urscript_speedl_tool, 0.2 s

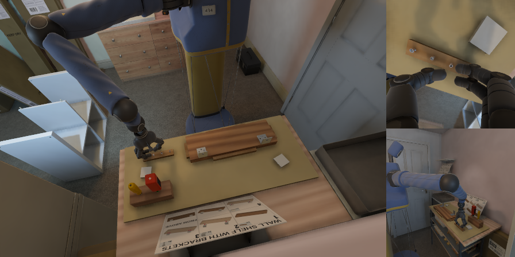R -287 862 450, 1 100 0, -86 0 -51, 17, tips 0 -20 158, 15 19 160, -15 19 161. Camera 914, -6 82 57, 100 7 0

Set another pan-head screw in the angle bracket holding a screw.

speedl(in_tool([0.019, 0.000, 0.025, -0.01, 0.01, 0.02]), a=5)
rq_move(227)
set_thumb([0.000, 0.000, 0.000])
set_index([0.000, 0.000, 0.000])
set_middle([0.000, 0.000, 0.000])
